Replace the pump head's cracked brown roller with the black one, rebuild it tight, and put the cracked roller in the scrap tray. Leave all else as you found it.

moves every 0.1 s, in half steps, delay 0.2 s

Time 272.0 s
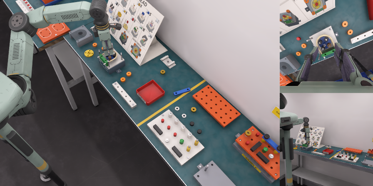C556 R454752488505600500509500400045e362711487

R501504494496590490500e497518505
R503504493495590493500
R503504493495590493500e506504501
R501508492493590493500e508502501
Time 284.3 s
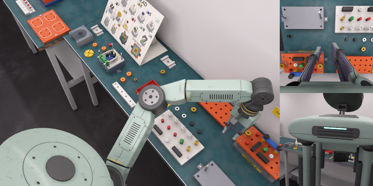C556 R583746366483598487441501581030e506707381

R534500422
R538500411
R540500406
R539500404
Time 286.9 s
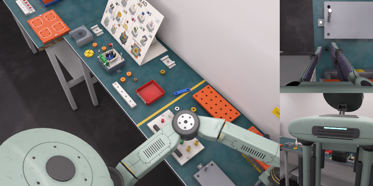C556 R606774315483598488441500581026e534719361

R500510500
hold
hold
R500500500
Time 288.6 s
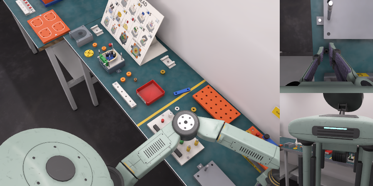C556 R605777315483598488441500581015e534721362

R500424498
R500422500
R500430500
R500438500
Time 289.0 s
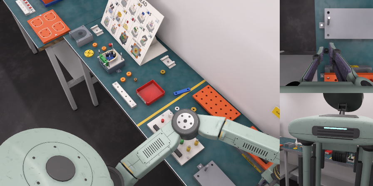C556 R606763314484598488441500581015e534714359

R500454500
R500472500
R500486500
R500496500
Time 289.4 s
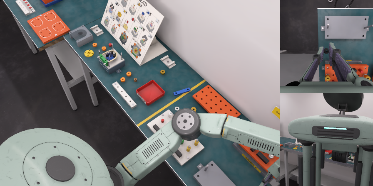C556 R605750314483598488441500581015e534709356

hold
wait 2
B500501500
B500503500
B501506500
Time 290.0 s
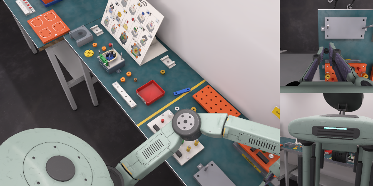C556 R605748314483598488441500581015e534708356

B502510500
B502513500
B502516500
B502519500
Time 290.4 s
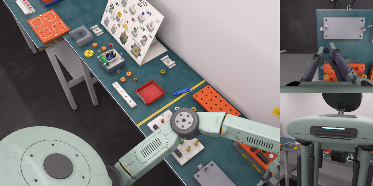C556 R604748316483598488441500581015e532708357

B502521500
B503524500
B504527500
B504530500
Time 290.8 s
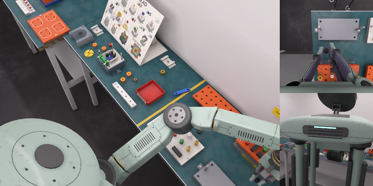C556 R598748322483598488441500581015e526708363

B504532501
B504534501
B505536500
B505538500
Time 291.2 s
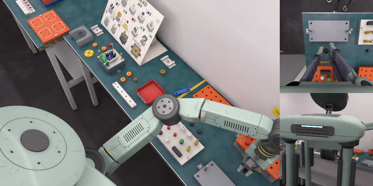C556 R588748331483598488441500581015e517708372

B505540500
B505541500
B506542500
B506544500
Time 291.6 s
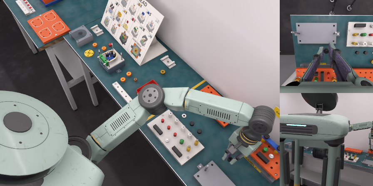C556 R576748342483598488441500581015e505708384

B506544500
B506544500
B506544500
B505544501
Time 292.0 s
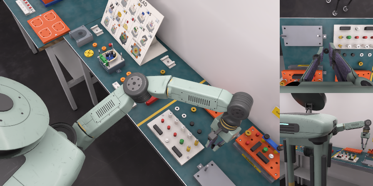C556 R562748356483598488441500581015e491708397

B505544501
B506543500
B506543500
B506543500
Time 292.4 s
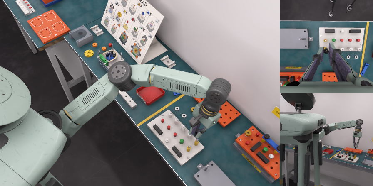C556 R547748370483598488441500581015e476708411

B505542500
B505540500
B505538500
B505537500
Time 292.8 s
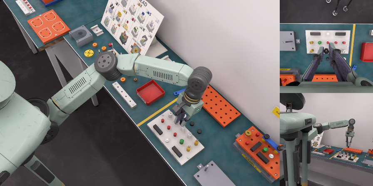C556 R534748383483598488441500581015e462708424

B504535500
B504532501
B504529501
B504527500
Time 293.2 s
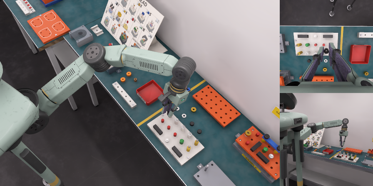C556 R522748394483598488441500581015e450708435

B503525500
B503522500
B502519500
B502516500
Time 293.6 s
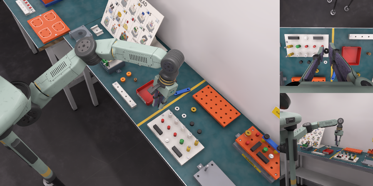C556 R513748403483598488441500581015e441708443

B502512500
B502509500
B501506500
B500504500
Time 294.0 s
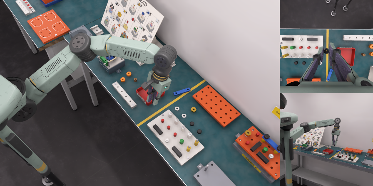C556 R507748408483598488441500581015e436708448

hold
hold
hold
hold
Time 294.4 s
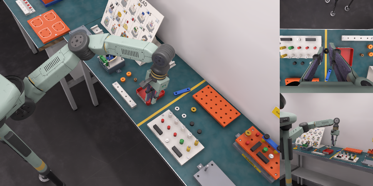C556 R506748409483598488441500581015e434708450

R500496500
R498484502500494500500
R492472511500486500500
R476472536500478500500
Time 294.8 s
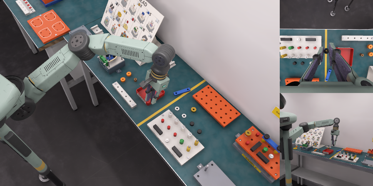C556 R506748409483598488441500581015e435708450

R459480561500472500500
R451492575498472500500
R446498582498470502500
R445500584500470502500
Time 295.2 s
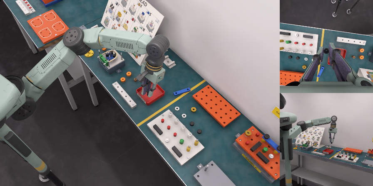C556 R501742416486598486429500570015e428705456

R443500586500470502500
R443500584500470502500e421490547
R447500584500470502500
R445498586500468500500
